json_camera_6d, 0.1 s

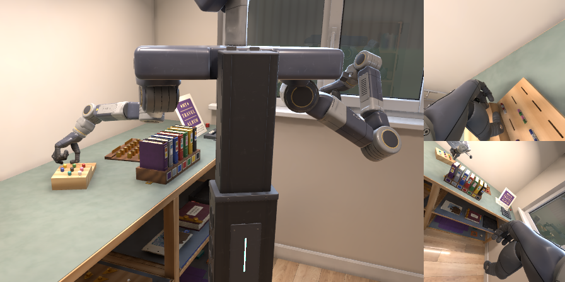R 429 -108 1487, -4 91 40, -72 -30 62, 50, tips 15 14 124, 21 79 125, 4 79 125, -13 80 122, -27 82 109. L -585 98 1596, 1 100 3, 99 -2 10, 13, tips 17 -27 106, 17 -67 107, 6 -43 74, -10 -40 66, -22 -39 60. Base. Camera 590, 2 -96 -28
{"right": {"position": [0.429, -0.108, 1.487], "rotation": [-0.693, 0.269, -0.669, -0.720, -0.305, 0.624], "gripper": 0.050, "thumb": [0.015, 0.014, 0.124], "index": [0.021, 0.079, 0.125], "middle": [0.004, 0.079, 0.125], "ring": [-0.013, 0.080, 0.122], "little": [-0.027, 0.082, 0.109]}, "left": {"position": [-0.585, 0.098, 1.596], "rotation": [-0.105, -0.028, 0.994, 0.994, -0.016, 0.104], "gripper": 0.013, "thumb": [0.017, -0.027, 0.106], "index": [0.017, -0.067, 0.107], "middle": [0.006, -0.043, 0.074], "ring": [-0.010, -0.040, 0.066], "little": [-0.022, -0.039, 0.060]}, "base": [0.000, 0.000, 0.000]}

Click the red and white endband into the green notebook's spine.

{"right": {"position": [0.430, -0.108, 1.487], "rotation": [-0.693, 0.267, -0.669, -0.720, -0.304, 0.624], "gripper": 0.050, "thumb": [0.015, 0.014, 0.124], "index": [0.021, 0.080, 0.125], "middle": [0.004, 0.079, 0.125], "ring": [-0.013, 0.080, 0.122], "little": [-0.027, 0.082, 0.109]}, "left": {"position": [-0.585, 0.106, 1.600], "rotation": [-0.124, -0.034, 0.992, 0.992, -0.018, 0.124], "gripper": 0.014, "thumb": [0.017, -0.027, 0.107], "index": [0.017, -0.067, 0.107], "middle": [0.006, -0.043, 0.074], "ring": [-0.010, -0.040, 0.065], "little": [-0.021, -0.039, 0.060]}, "base": [0.000, 0.000, 0.000]}
